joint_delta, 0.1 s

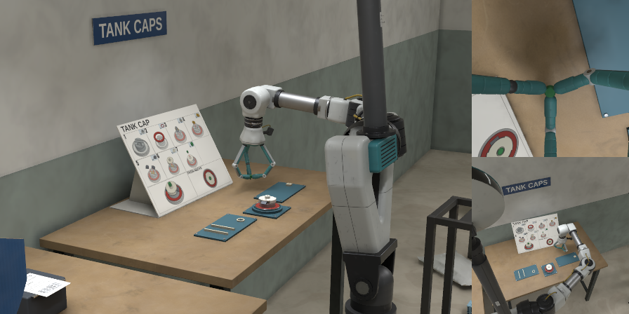R joints 87 68 -75 70 -99 91 49, 607 -523 20, 8 -5 -100, -67 74 -9, 10, tips 0 -12 166, 10 6 167, -9 5 167. Torso joints 270. Base. Camera -501 1575 731, 47 -85 -25, -87 -48 0

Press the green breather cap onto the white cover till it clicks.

R496592511732451448641496t500501500i498499499m502499498 B500500500
